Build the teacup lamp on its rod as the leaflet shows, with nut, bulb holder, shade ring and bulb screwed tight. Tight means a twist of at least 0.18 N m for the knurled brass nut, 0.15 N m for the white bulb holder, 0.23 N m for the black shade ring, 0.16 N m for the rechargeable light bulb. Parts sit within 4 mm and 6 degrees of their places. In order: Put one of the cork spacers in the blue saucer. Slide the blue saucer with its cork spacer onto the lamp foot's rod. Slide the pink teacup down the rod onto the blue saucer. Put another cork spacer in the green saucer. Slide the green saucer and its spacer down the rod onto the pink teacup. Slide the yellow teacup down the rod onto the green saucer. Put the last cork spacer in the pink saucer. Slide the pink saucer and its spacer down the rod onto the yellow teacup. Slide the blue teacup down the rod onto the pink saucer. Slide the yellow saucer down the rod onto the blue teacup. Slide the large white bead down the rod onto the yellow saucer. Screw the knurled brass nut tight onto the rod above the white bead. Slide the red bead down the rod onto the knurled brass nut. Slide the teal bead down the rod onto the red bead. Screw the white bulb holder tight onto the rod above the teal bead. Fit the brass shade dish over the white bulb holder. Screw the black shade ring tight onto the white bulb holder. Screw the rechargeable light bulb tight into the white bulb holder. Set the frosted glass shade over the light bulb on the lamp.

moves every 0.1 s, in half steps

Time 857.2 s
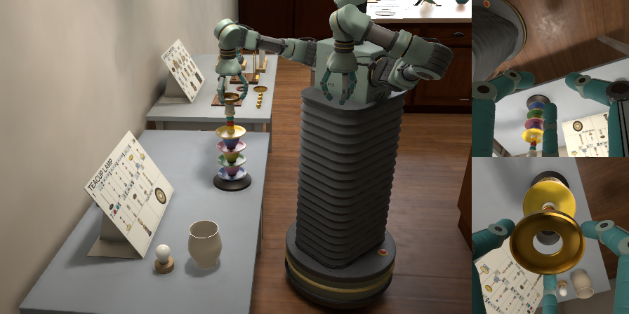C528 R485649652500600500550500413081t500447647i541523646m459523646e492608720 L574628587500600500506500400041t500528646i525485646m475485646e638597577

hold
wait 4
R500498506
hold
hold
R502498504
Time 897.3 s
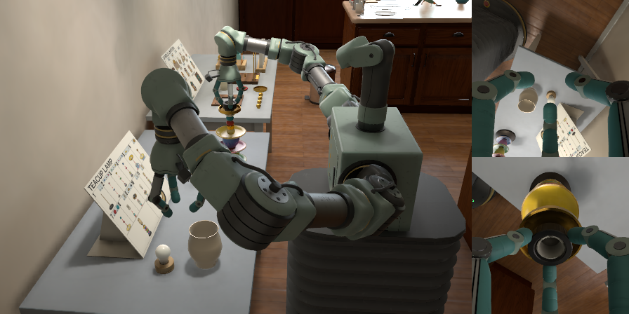C528 R485655653500600500488500599047t500468646i527515646m472515646e553610637 L464628440500600500435500424041t500528646i525485646m475485646e503597387

R503502497
R503502497
R503496497
hold
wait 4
R503496497500546500500
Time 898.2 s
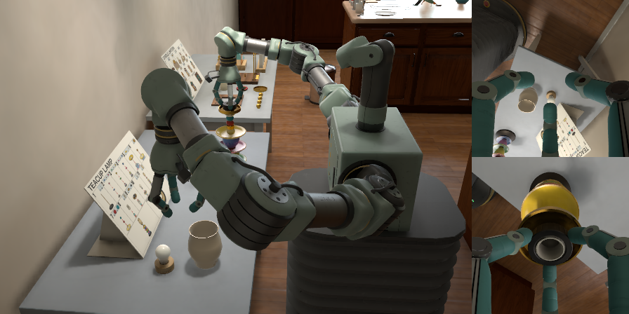C528 R485656653500600500488500599047t500469646i528515646m472515646e553611637 L464628440500600500435500424041t500528646i525485646m475485646e503597387

R503496497500592500500t500514495i485491494m515489494
R503496497500628500500t500522491i475486488m524484487
R503496497500638500500t500523490i473485487m526483486
R503496497500640500500
R504494499500640500500
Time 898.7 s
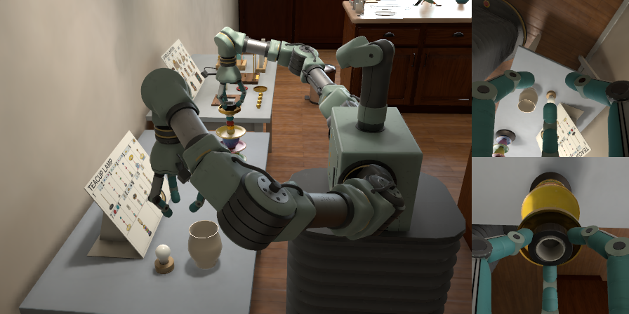C528 R485656653500600500565500576045t500469646i527515646m473515645e553613638 L464628440500600500435500424041t500528646i525485646m475485646e503597387

R504496499500642500500
R503496497500642500500
R503496497500642500500
R503496497500640500500
R503496497500640500500
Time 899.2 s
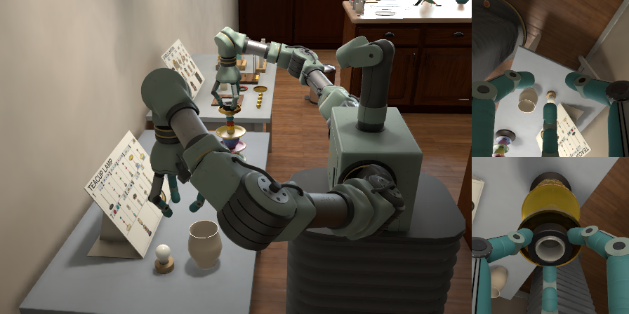C528 R485656653500600500598500482045t500469646i527515646m473515645e552615638 L464628440500600500435500424041t500528646i525485646m475485646e503597387

R503496497500642500500
R503494497499642501500
R503494497499642501500
R503496497499640501500
R503496497500640500500
